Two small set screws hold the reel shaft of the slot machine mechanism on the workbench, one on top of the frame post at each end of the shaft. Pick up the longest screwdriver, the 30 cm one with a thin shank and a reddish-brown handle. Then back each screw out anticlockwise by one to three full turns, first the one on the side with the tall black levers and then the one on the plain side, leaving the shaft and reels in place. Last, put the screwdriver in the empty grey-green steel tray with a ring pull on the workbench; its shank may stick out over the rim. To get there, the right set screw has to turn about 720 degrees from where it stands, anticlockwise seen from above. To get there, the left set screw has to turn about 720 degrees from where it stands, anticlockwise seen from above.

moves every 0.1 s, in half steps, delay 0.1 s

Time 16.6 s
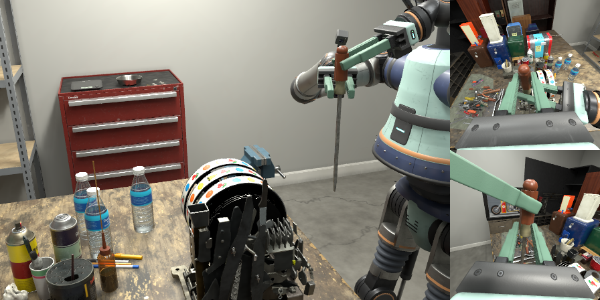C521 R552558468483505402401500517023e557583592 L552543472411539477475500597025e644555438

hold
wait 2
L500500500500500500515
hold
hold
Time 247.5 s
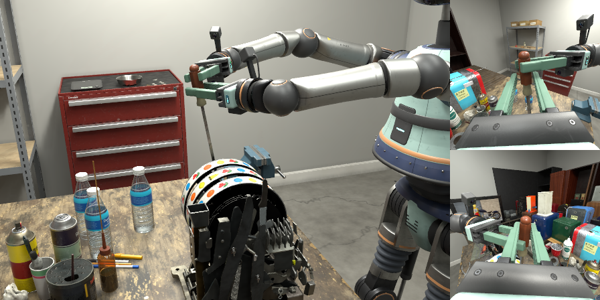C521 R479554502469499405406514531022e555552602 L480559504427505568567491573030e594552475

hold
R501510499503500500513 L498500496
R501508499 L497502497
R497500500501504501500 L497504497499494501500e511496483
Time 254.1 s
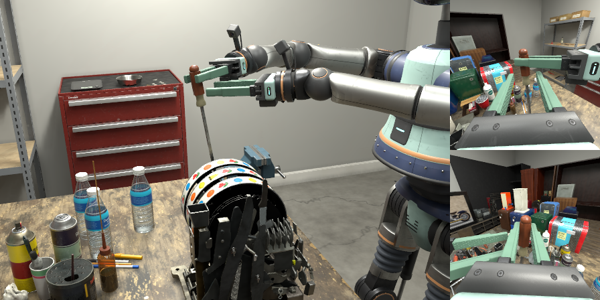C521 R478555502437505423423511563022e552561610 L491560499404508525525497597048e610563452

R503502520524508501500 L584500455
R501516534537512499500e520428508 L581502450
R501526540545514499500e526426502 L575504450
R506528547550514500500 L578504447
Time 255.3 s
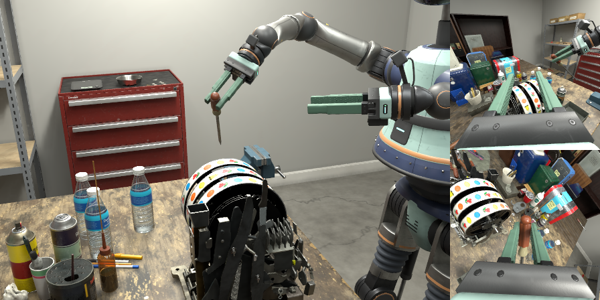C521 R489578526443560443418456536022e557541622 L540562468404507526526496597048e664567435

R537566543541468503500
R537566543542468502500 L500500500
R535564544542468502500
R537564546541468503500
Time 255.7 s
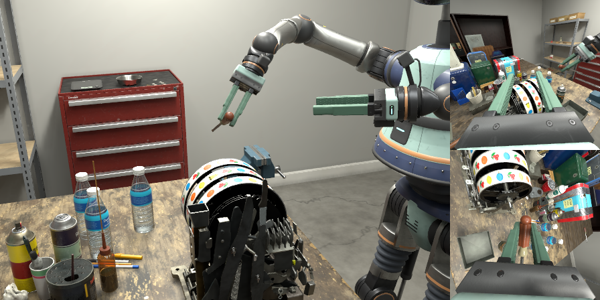C521 R497592535455575452414449501022e556543627 L541562467404508526526497597048e667568435

R537564546540468502500
R535564544541468500500
R534566546542468502500e501498496
R532576539541470503500
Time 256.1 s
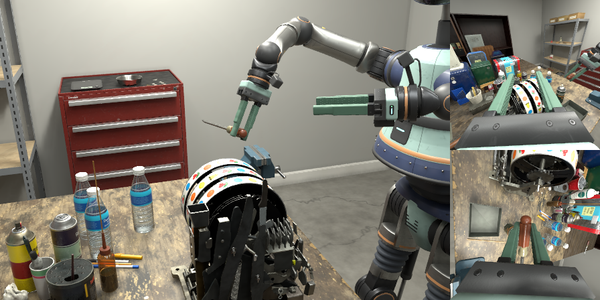C521 R505606545464587467418454466022e556545629 L541562467404508526526497597048e667568435

R532588530538472503500
R530598520534474502500
R526602513530476501500
R526604511528478502500
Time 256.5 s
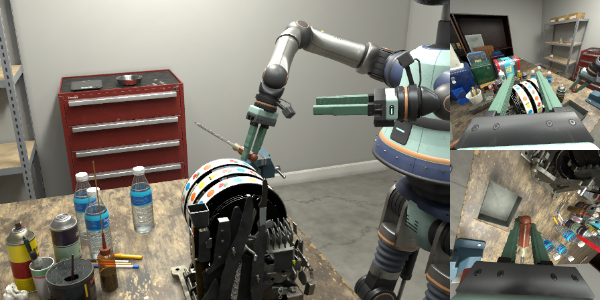C521 R512626551468594485429466438022e555548625 L541562467404508526526497597048e667568435

R524602509528478502500e490534449
R524602509528478502500e493536444
R523602511528478502500
R519580509523482502500
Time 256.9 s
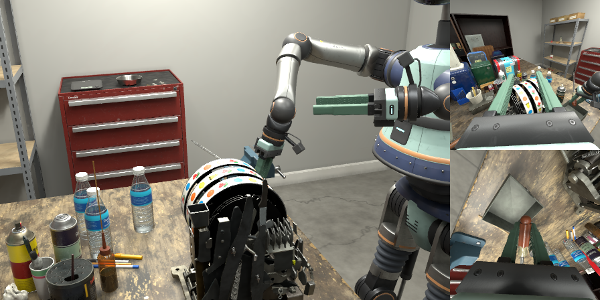C521 R517648553468595500442481421022e552556614 L541562467404508526526497597048e667568435

R511552505516488501500e497540480
R506524503e496532496
hold
R500500500500500500500
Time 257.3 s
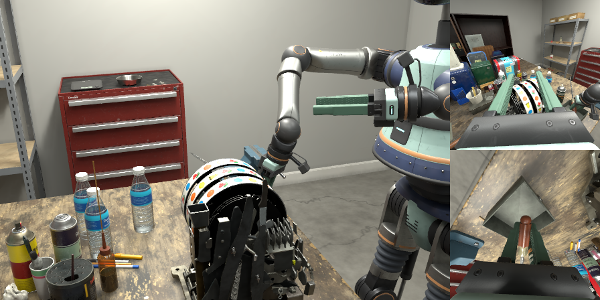C521 R519658554467594507448488416022e551564609 L541562467404508526526497597048e667568435

hold
hold
R504508501
R507520504
R510534504
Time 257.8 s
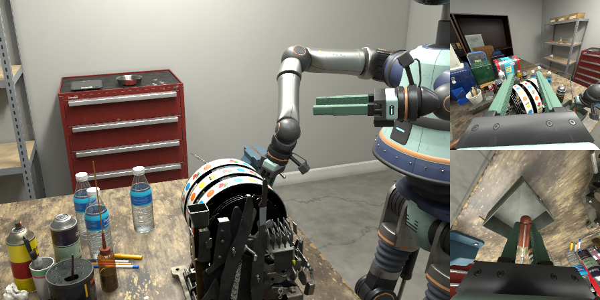C521 R519659554468594507448489415022e551565609 L541562467404508526526497597048e667568435

R511542505e497534500
R507548504e497544503
R503550503e500544500
R500548500
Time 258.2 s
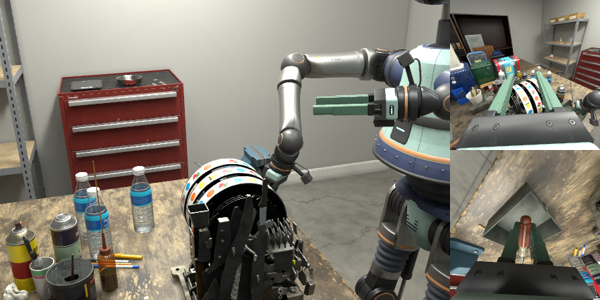C521 R521668555468594507448489415022e551571609 L541562467404508526526497597048e667568435

R500546500
R500538500
R500524500
hold
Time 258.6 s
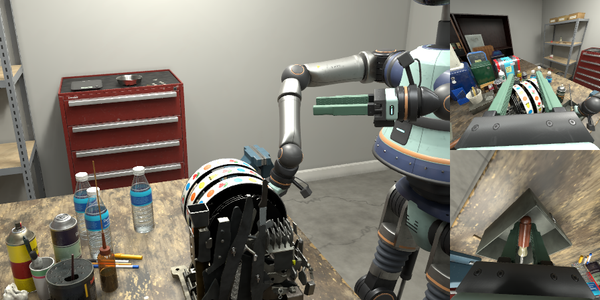C521 R521678555468594507448489415022e552579607 L541562467404508526526497597048e667568435

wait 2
R500500500
hold
R500502500
R500506500
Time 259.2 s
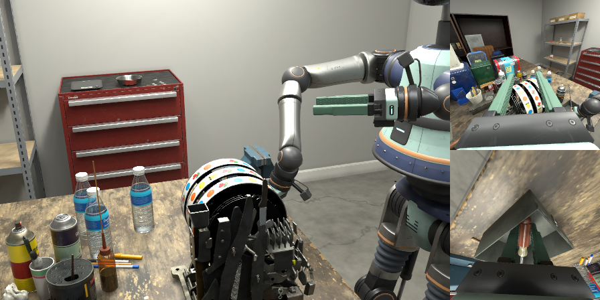C521 R521679555467594507448488415022e552580607 L541562467404508526526497597048e667568435

hold
hold
R501504499
R501506499
hold
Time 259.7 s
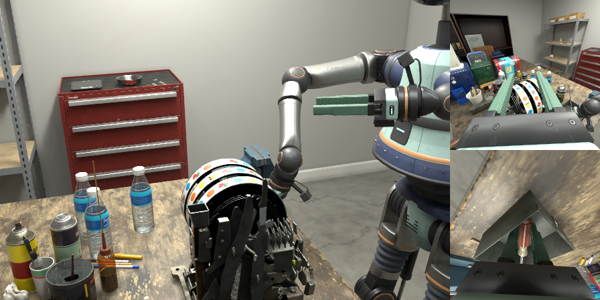C521 R521680555467594507448489415022e552580606 L541562467404508526526497597048e667568435

hold
R500502500
R500500500499500499510
hold
hold
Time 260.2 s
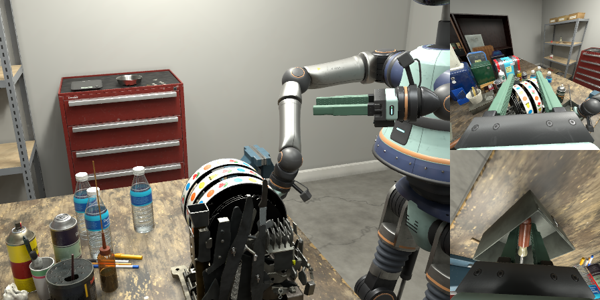C521 R521680555468594507448489415025e552580606 L541562467404508526526497597048e667568435

hold
R500496503
R499476501
R496450502
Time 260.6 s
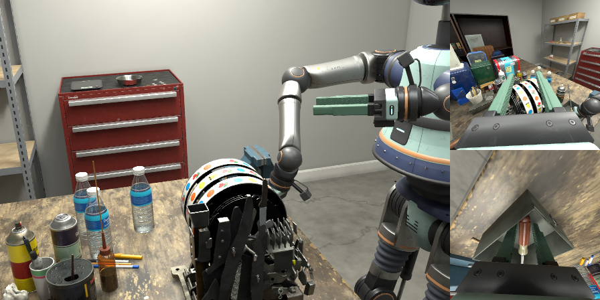C521 R521679555468594507448489415032e552580607 L541562467404508526526497597048e667568435

R494424503
R497408506
R509404514
R523408522
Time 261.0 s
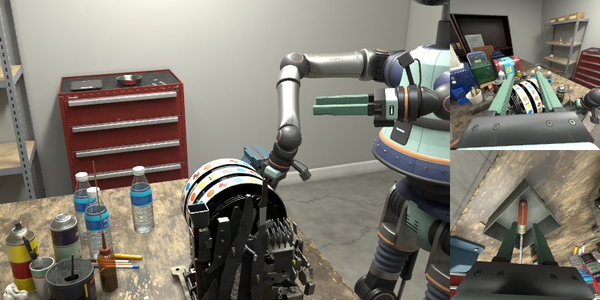C521 R521662556468594507448488415032e551570611 L541562467404508526526497597048e667568435

R536414529
R545418534e510438542
R549420535e514438543
R546426533
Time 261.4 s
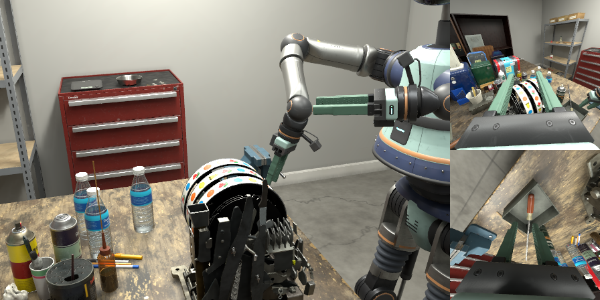C521 R529643562468594507448488415032e552557621 L541562467404508526526497597048e667568435

R536444526
R520466516
R509484508
hold
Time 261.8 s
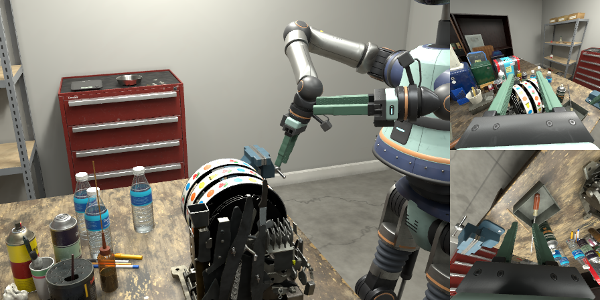C521 R536633567468594507448488416032e555548629 L541562467404508526526497597048e667568435

hold
hold
hold
hold
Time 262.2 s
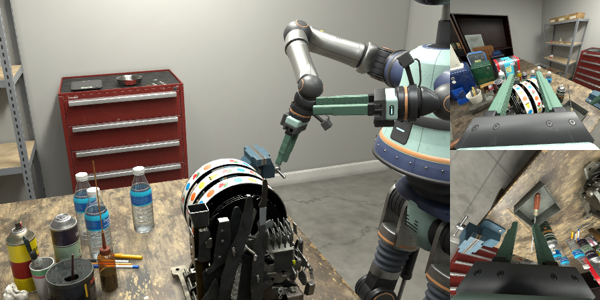C521 R536632567468594507448489416032e555548629 L541562467404508526526497597048e667568435

hold
hold
hold
hold
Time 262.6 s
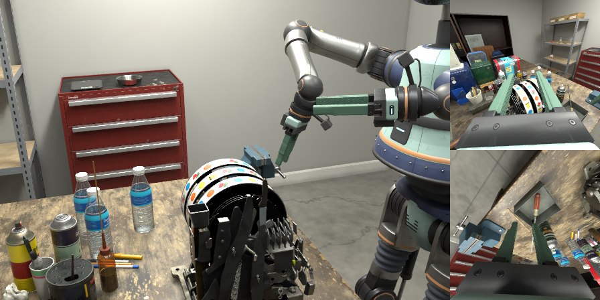C521 R536632567468594507448489416032e555548629 L541562467404508526526497597048e667568435

done
